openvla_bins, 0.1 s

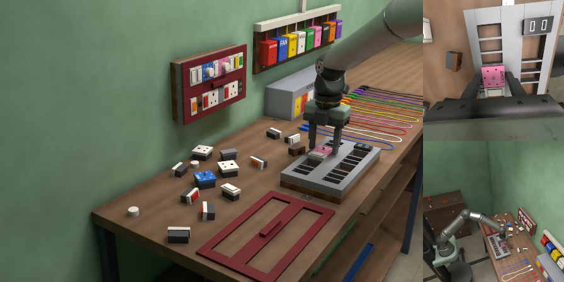R 303 16 1211, 2 92 40, 81 22 -55, 55. Base. Camera 546, -1 -92 -39

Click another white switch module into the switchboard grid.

128 121 127 130 122 126 127 128 128 128
